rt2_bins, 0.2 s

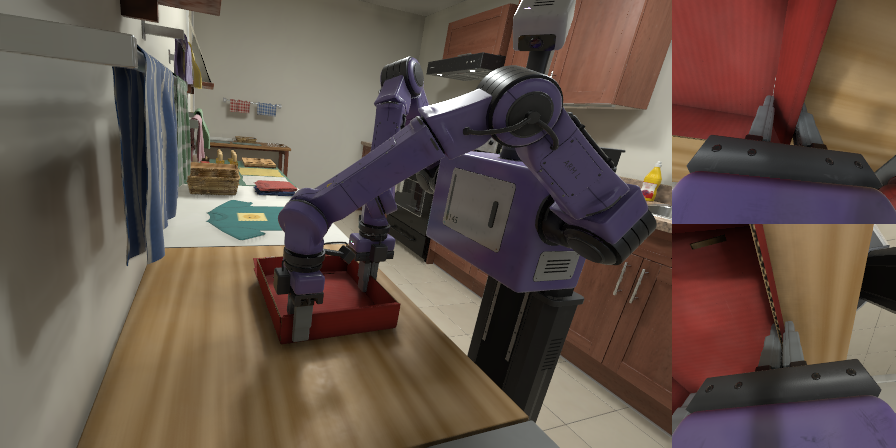R 351 -41 23, -1 0 -100, -100 -4 1, 6. L 546 99 23, 0 -1 -100, -5 100 -1, 29. Base. Camera 690 623 393, -33 -90 -30, -94 31 11

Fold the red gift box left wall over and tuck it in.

0 128 128 128 128 128 128 255 128 131 131 129 128 128 203 128 128 128
